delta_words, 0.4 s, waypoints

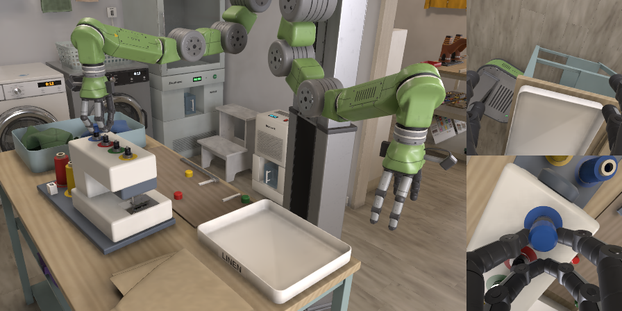R -375 380 1087, 0 100 0, 21 0 98, 20, tips 18 -18 146, 18 17 146, -18 4 146, -18 -5 146. L 350 424 737, 0 100 0, -61 0 -79, 126, tips 18 74 147, 18 -74 147, -18 -74 147, -18 74 147. Base. Camera 1422, 1 39 92, 100 -1 0

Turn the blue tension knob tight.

R left 8 up 1 near 11 cw 44 close 14t500531483i500457471m500457464r500542465 L right 0 B500500500
